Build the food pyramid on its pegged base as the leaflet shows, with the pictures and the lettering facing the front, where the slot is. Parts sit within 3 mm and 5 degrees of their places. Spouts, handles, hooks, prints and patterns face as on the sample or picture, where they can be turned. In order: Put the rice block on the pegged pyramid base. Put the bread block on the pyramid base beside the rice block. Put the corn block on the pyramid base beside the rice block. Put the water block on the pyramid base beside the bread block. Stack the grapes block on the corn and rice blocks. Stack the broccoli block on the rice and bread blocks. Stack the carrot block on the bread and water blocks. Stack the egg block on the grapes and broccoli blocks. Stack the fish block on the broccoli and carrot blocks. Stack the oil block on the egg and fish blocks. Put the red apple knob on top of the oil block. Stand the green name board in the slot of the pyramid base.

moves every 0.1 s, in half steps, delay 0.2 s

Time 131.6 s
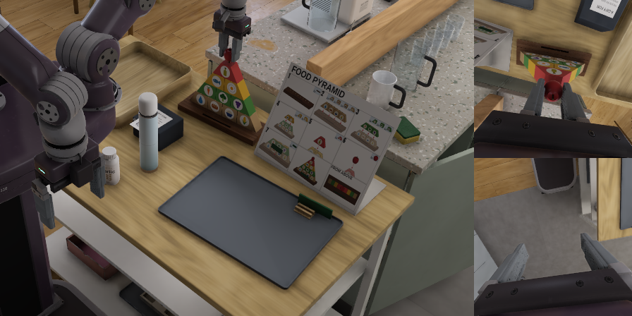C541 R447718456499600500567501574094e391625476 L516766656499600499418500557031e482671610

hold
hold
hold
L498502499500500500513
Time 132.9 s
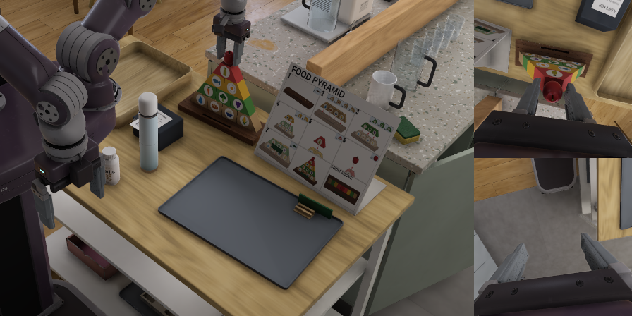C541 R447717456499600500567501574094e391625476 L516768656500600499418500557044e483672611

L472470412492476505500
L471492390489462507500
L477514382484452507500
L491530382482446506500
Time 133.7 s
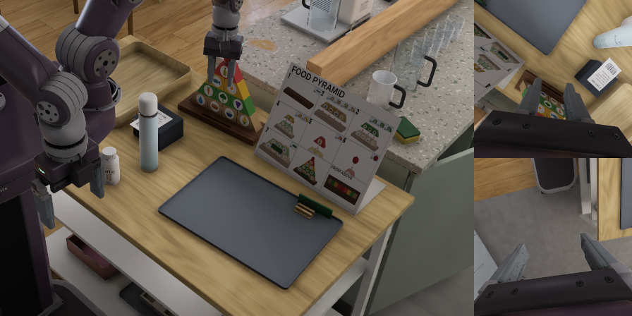C541 R447718456499600500567501574094e391625476 L511766621499599484401501513041e482656597

L569544408480446497500
L579544417483446494500
L586542426485444491500
L591540429483444489500
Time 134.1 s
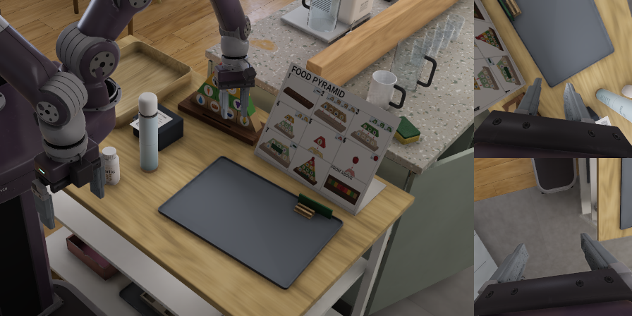C541 R447718456499600500567501574094e391625476 L523776599508596472404499472041e490662592

L595540434484446488500
L596540440487448487500
L599540443491452488500
L598542445495466490500
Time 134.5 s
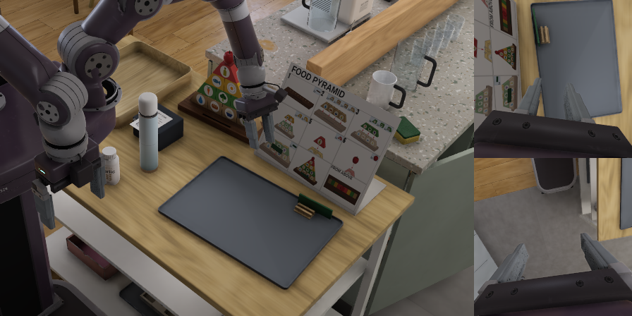C541 R447718456499600500567501574094e391625476 L543785583526591467423499437041e499672586

L596542447495480492500
L594542448499490494500
L585542454500496496500
L563538466
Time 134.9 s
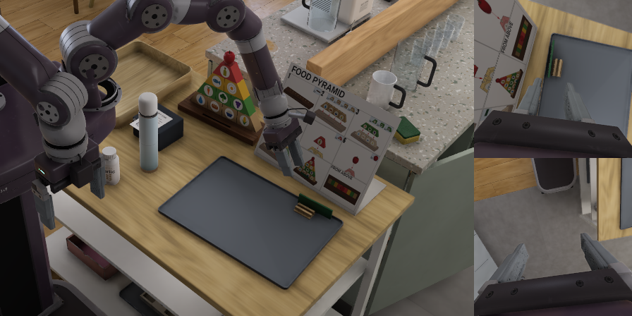C541 R447718456499600500567500574094e391625476 L567795570540587471442499419041e510688574

L540532478
L518518490
hold
L498498499
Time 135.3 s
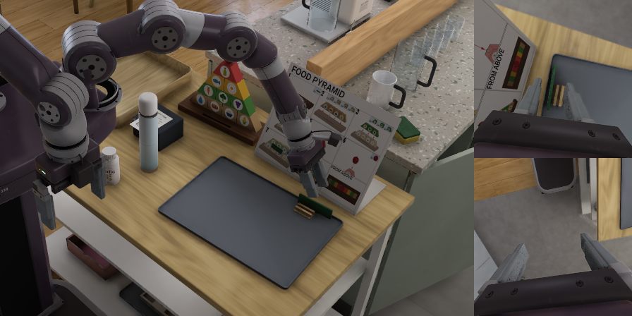C541 R448718456499600500567500574094e391625476 L579803564540587471443500418041e514698570

L498498499
L498502499500500500478
L497520498
L498538496
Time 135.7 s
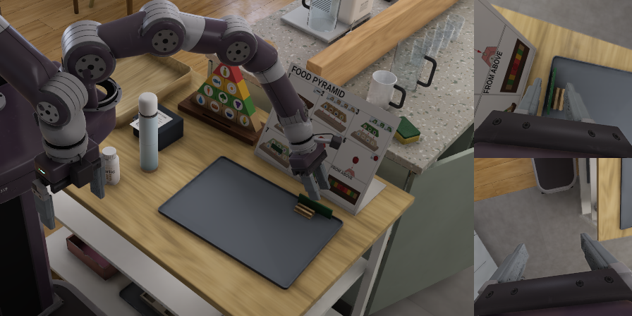C541 R447718456499600500567500574094e391625476 L579804563541587471443500418041e514699570

L498546496
L498540499
L497522501
hold
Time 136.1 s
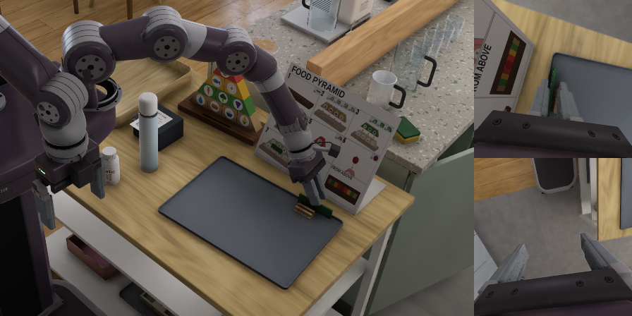C541 R448718456499600500567500574094e391625476 L579811562541587471443500418019e514706569

hold
hold
hold
hold
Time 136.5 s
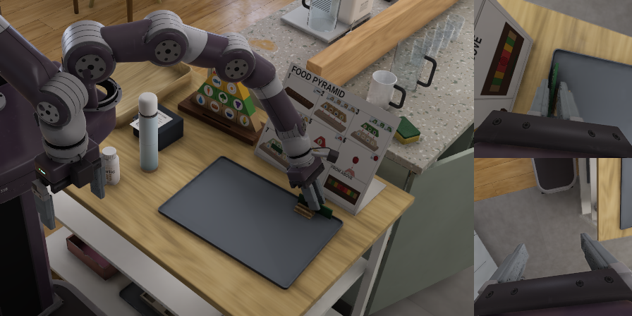C541 R448718456499600500567501574094e391625476 L579814563541587471443500418019e514709569

hold
hold
L496496500
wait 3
L499498502500500500481
hold
hold
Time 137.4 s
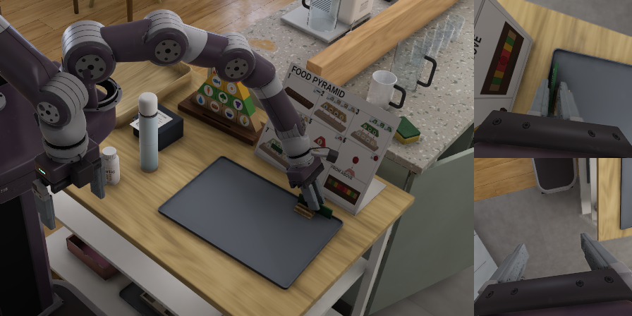C541 R448718456499600500567501574094e391625476 L579814563541587471443500418019e514709569

hold
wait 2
L491472499
L480446497500502500500
L452430494498516499500
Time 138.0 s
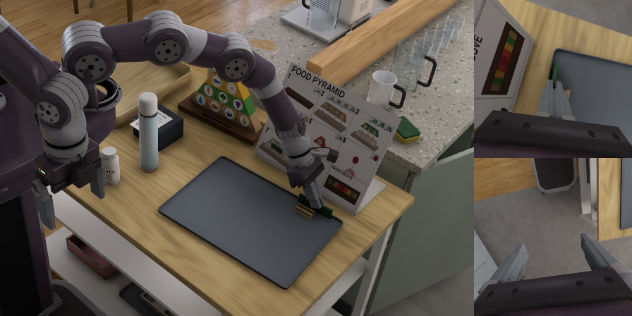C541 R448718456499600500567501574094e391625476 L579814563541587471443500418004e514707570

L421430491497530501500
L408444490498546503500
L408464490497558505500
L411476492496564507500
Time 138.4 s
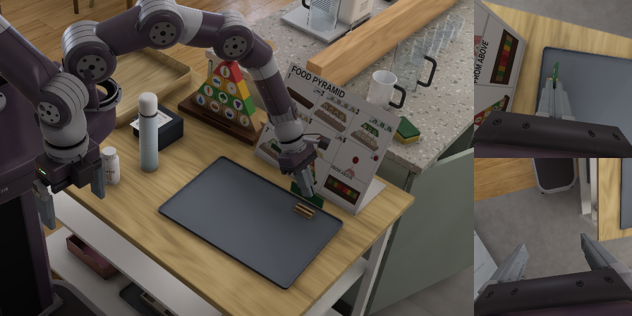C541 R447718456499600500567501574094e391625476 L567800562537586465431500427004e510690572

L413482496496564507500
L412486502497564505500
L411486506497564505500
L412488513499562506500
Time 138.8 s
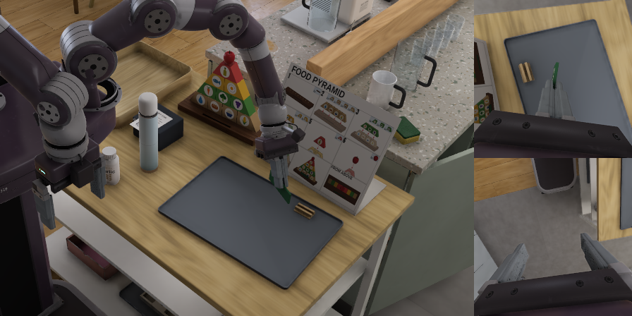C541 R448718456499600500567501574094e391625476 L551796560517587453408497460004e508686576

L415492520500562507500
L418494529501564506500
L422496539501564506500
L428498547501564506500
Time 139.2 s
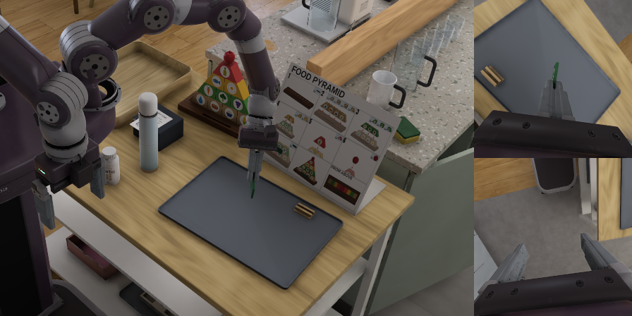C541 R447718456499600500567501574094e391625476 L530794564488586451401493511004e506684580

L436500557503564507500
L446504568504564505500
L454506575505564503500
L463506578505564503500
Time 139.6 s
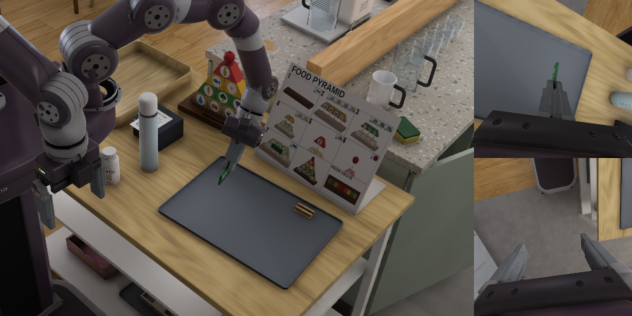C541 R447718456499600500567500574094e391625476 L516795575465586464417489555004e506685583

L471506581505564503500
L476508584505564503500
L482508585506564501500
L487508586506564501500
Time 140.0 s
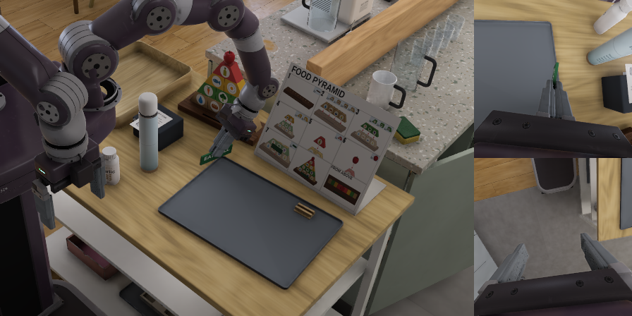C541 R447718456499600500567500574094e391625476 L509796590452586483446486583004e506687585

L491508586507564500500
L494510586507564500500
L498510583506564499500
L501510585507562497500
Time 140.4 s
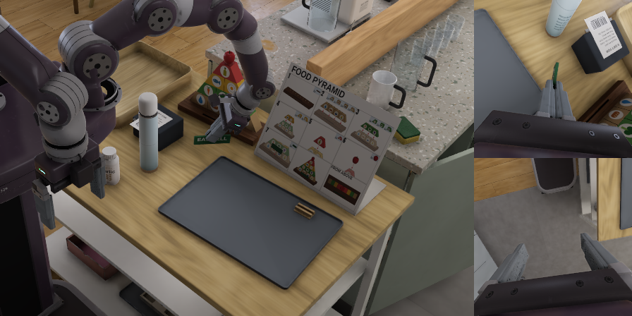C541 R447718456499600500567500574094e391625476 L506799611450585513495482598004e505690587

L505510588507562497500
L506514596507558497500
L508516601505548496500
L503520582504530498500
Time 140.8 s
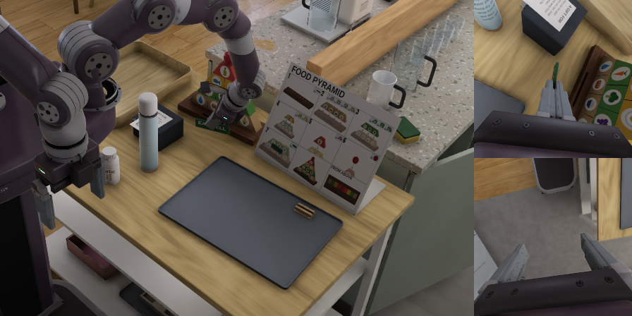C541 R447718456499600500567500574094e391625476 L506802630462585537539479590004e501692592

L500522557503514499500
L501514529
hold
hold
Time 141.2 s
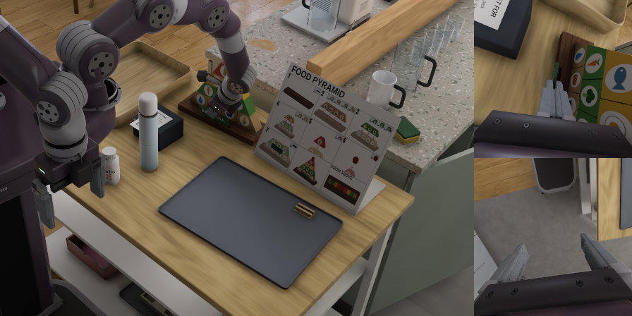C541 R447717456499600500567500574094e391625476 L507806645470584544554477581004e498697598

hold
L502504504505502496500
L506508509509502494500
L505508508
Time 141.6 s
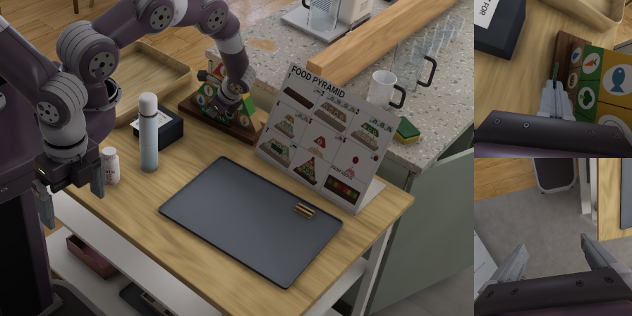C541 R447718456499600500567500574094e391625476 L507806646471584545554476580004e498698598

L501508503
L498506499
L498502499
L498500499
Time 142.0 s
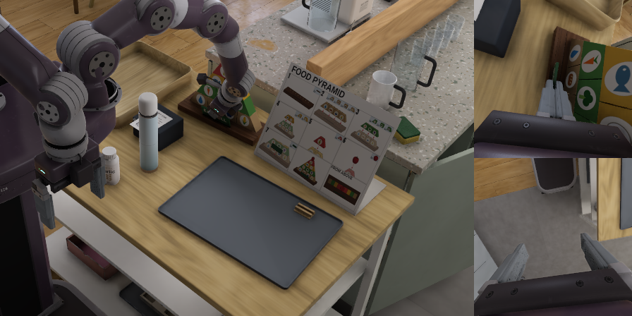C541 R447718456499600500567501574094e391625476 L508809648473583548554472579004e498701598

L497500498
L498500499
L498500499
hold
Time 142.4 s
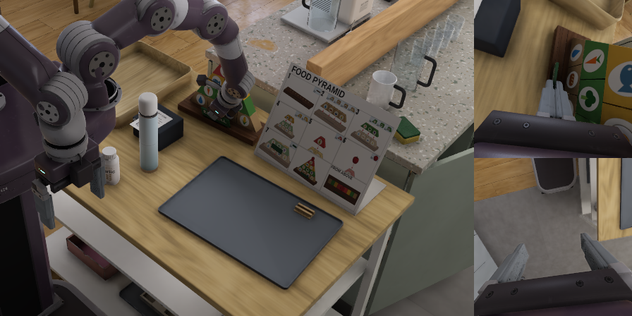C541 R447718456499600500567501574094e391625476 L508809647473583548554472579004e498701598

hold
L498500499499500502510
L498500499499500502508
hold
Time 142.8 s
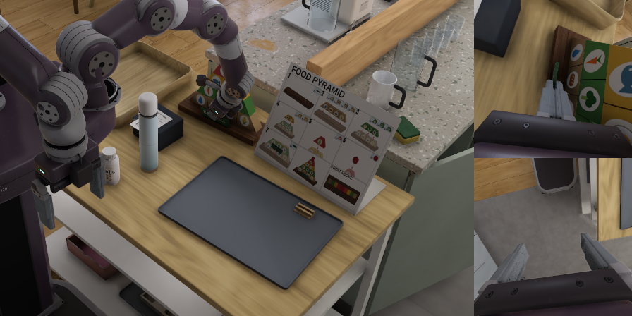C541 R447718456499600500567501574094e391625476 L508810647473583548554472579014e498701598

hold
hold
hold
hold
L502498501504500498500
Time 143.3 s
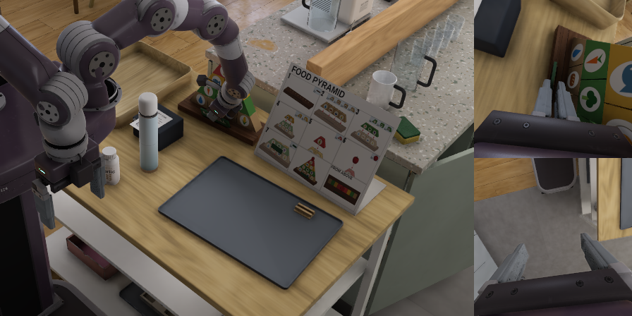C541 R447718456499600500567501574094e391625476 L508810647473583548555473579012e498702598

L502500504508500495500
L502500504509500494500
L502498504509500494500
L502498504508500495500
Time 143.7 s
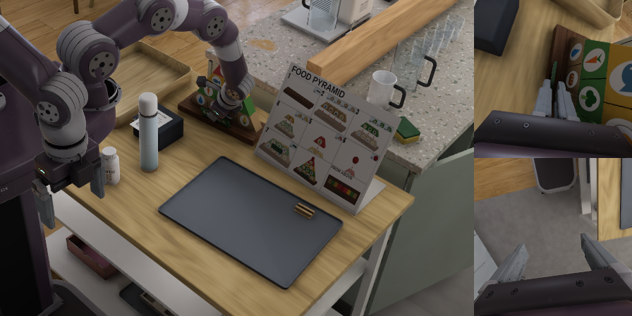C541 R447718456499600500567501574094e391625476 L508810648475582551554468578012e497702597

L502498504508500495500
hold
L500498500501500498500
hold
